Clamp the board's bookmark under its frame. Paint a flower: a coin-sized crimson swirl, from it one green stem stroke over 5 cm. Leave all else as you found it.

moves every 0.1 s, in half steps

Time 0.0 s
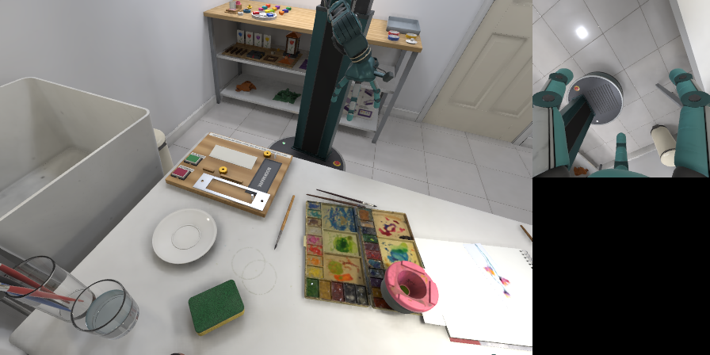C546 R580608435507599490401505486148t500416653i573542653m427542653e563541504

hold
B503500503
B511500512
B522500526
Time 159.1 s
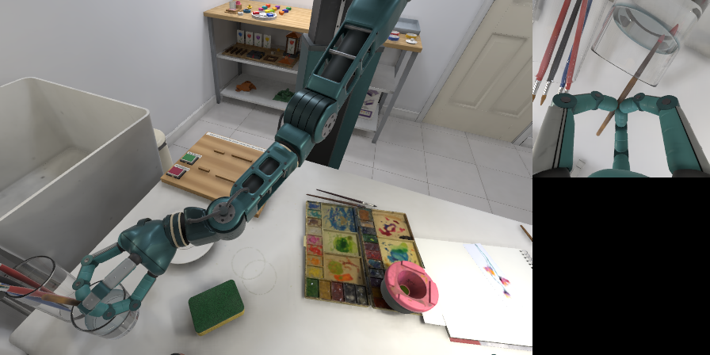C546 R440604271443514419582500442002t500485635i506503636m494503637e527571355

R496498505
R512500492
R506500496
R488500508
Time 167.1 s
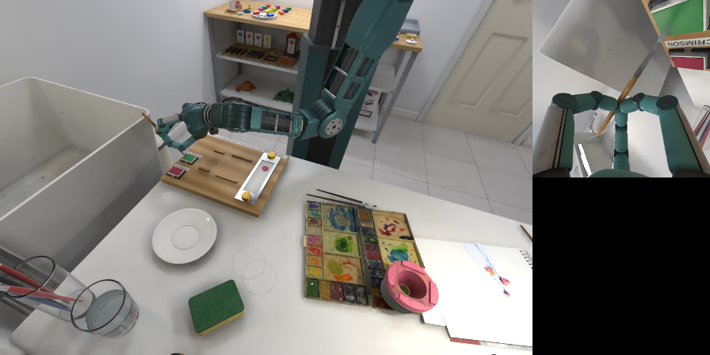C546 R433609382410541486515500401002t500485636i506503636m494503637e547598397

R518502490
R519502497
R516500503
R507500508
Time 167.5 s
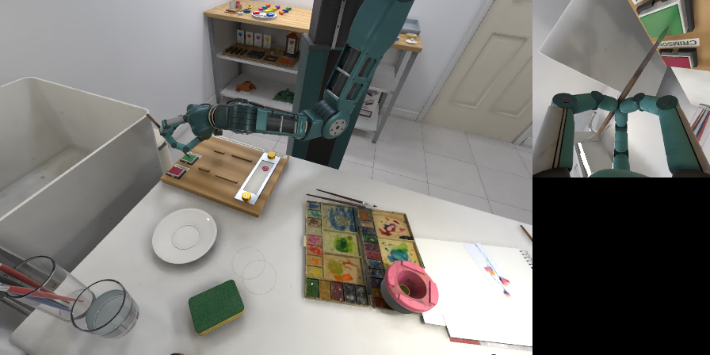C546 R436609381410541486515500401002t500485635i506503636m494503637e550598398

R499502513
R487502514
R482500510
R487494505
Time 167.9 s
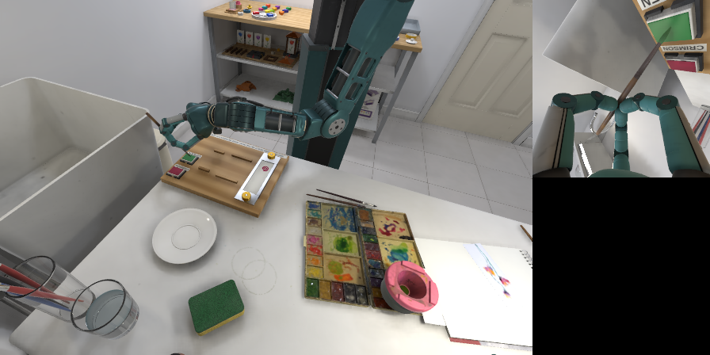C546 R434609383410541486515500401002t500485635i506503636m494503637e549598398

R499486502
R525472494502498495500
R550466486503494488500
R575472479504492482500
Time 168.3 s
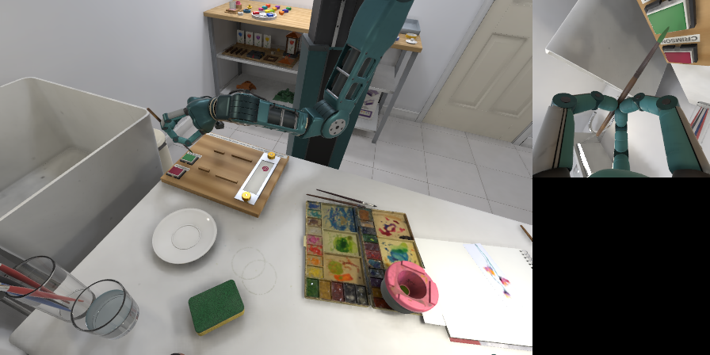C546 R439604382412545485517500401002t500485635i506503636m494503637e551598398

R592484476506492476500
R603498472507492475500
R608508470506490472500
R610518471506490472500
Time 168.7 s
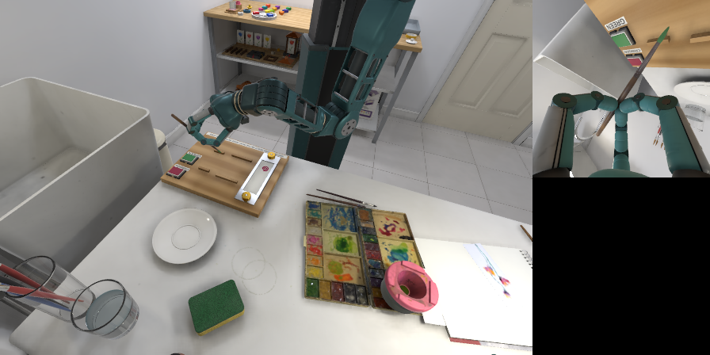C546 R460603377422560482523501403002t500485635i506503636m494503637e559600400

R607524472506490472500
R597532474506492476500
R582538478505492478500
R559546485503494484500
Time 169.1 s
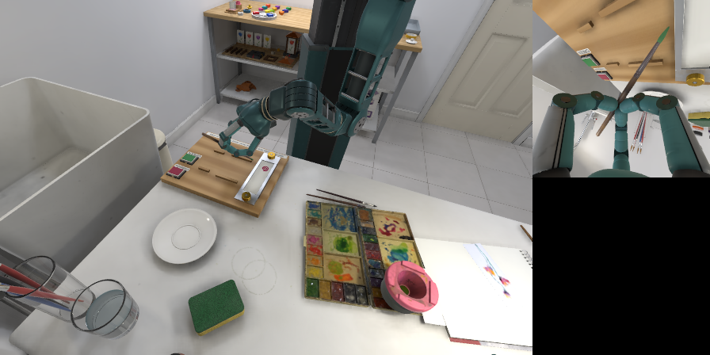C546 R480610371435573481529501404002t500485635i506503636m494503637e566600404

R537546490502496490500
R518530495
R505512498
hold
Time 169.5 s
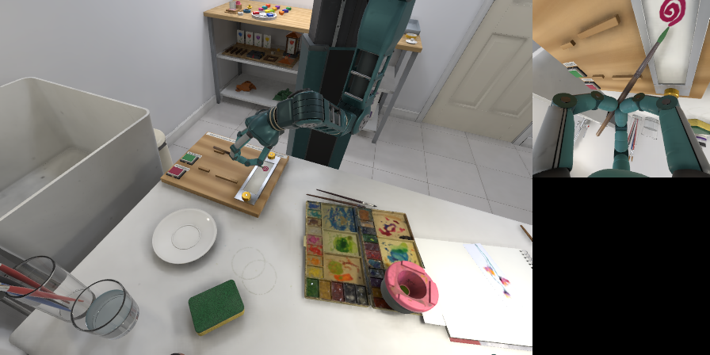C546 R485616370438576481530500405002t500485635i506503636m494503637e569600407

hold
R501504498
R499508497
R499508497
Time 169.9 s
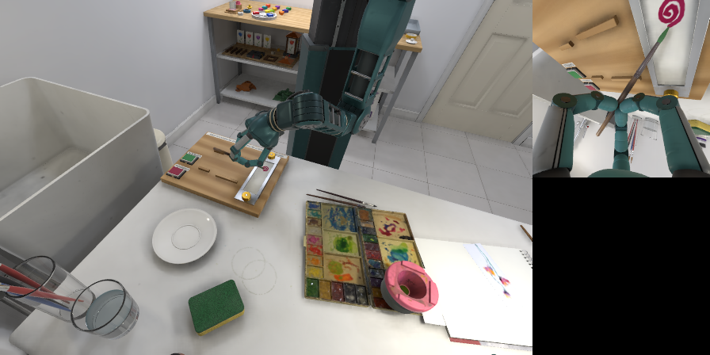C546 R485617369438576480531500405002t500485635i506503636m494503637e569600407

R500506500
R501504498
R499502497
R498502495
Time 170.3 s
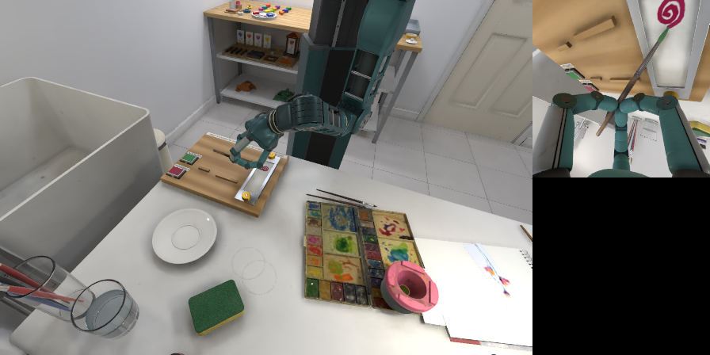C546 R485618369438576480531500405002t500485635i506503636m494503637e569600407

R498502495
R498502495
R496502494
R497502492
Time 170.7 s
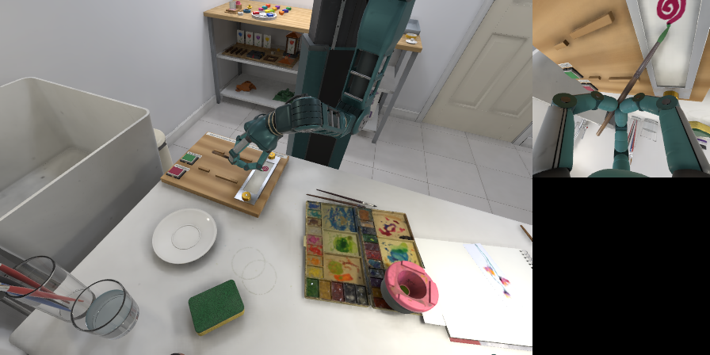C546 R485619368438576481531500405002t500485635i506503636m494503637e568600406

R496500489
R496500489
R494500489
R494500489
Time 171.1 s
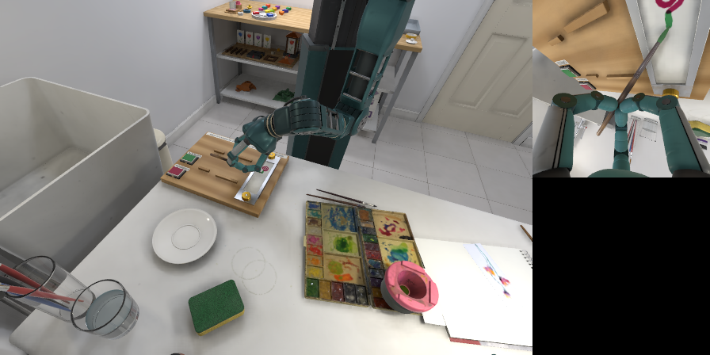C546 R484619366438576481531500405002t500485635i506503636m494503637e567600404

R493500486
R492500483
R493500481
R493502481
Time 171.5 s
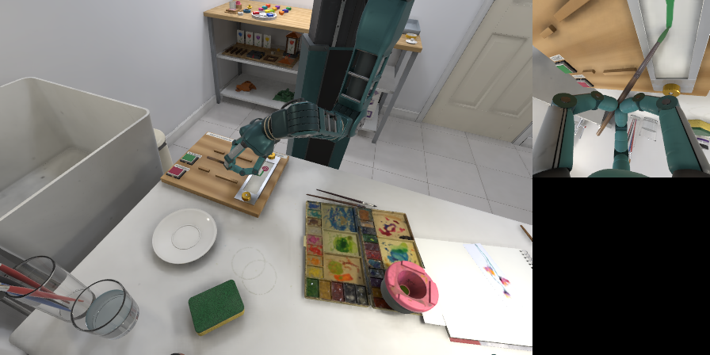C546 R482619363438576481530500405002t500485635i506503636m494503637e564600402

R493502481
R493500481
R493500481
R492500483
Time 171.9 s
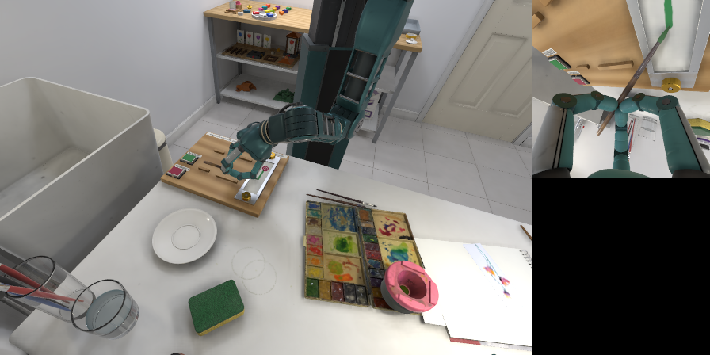C546 R481619359438576481531500405002t500485635i506503636m494503637e562600399

R492500483
R494502484
R495500482498500499500
R494500484
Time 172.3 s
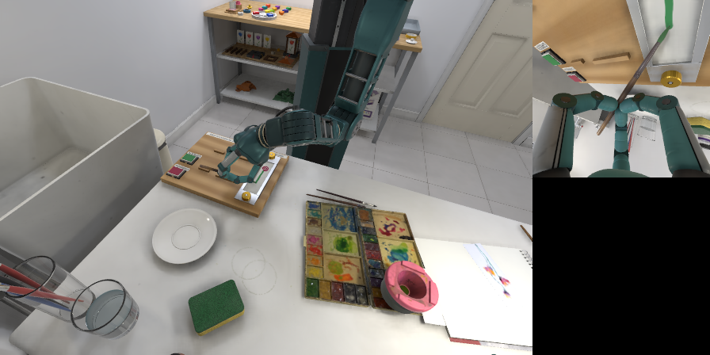C546 R479619355439576480530500405002t500485635i506503636m494503637e560600396

R493500486
R494500489
R496500489
R497498492
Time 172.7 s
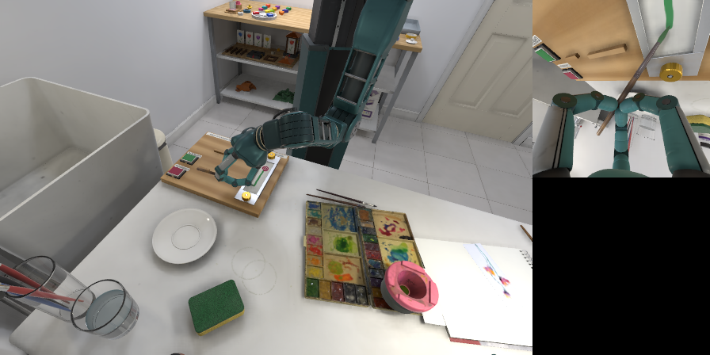C546 R478619353439577480531500405002t500485635i506503636m494503637e558599394

R498496495
R499488497
R497478497
R489450482498496505500
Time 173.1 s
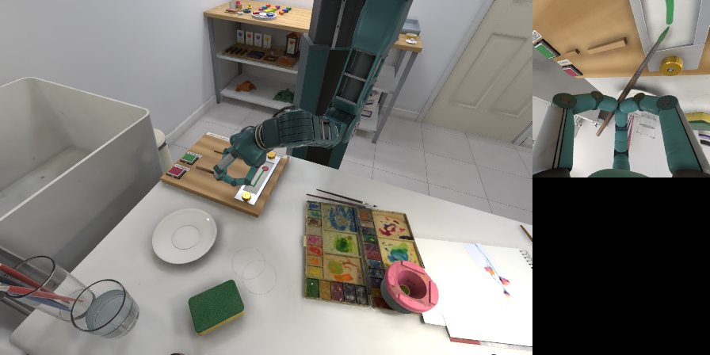C546 R478617352439577480531500405002t500485635i506503636m494503637e557599393

R479424464493490510500
R468412444489486515500
R460416429485482518500
R452430417484476521500
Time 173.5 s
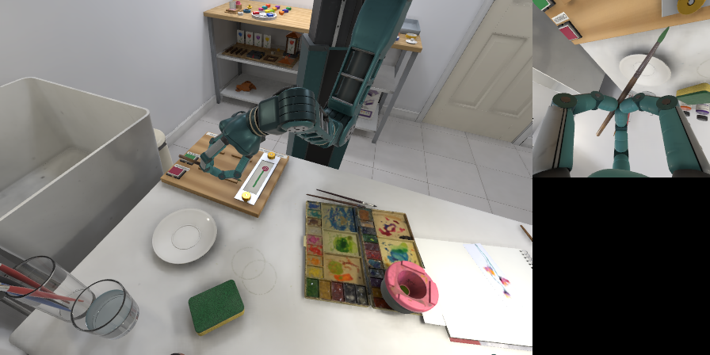C546 R472600341434569469539496408002t500485635i506503636m494503637e551596385

R448444411482474525500
R445460409481474529500
R443474408479472528500
R445482409479470528500
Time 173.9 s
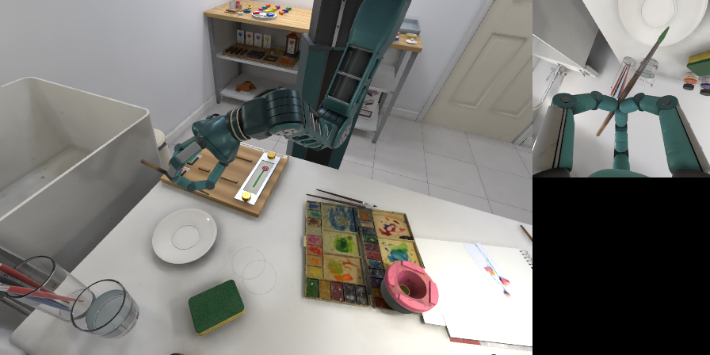C546 R460590321431551448557494418002t500485635i506503636m494503637e546594380

R445488409479472528500
R444490411479472528500
R443492413479472528500
R444490415479472528500
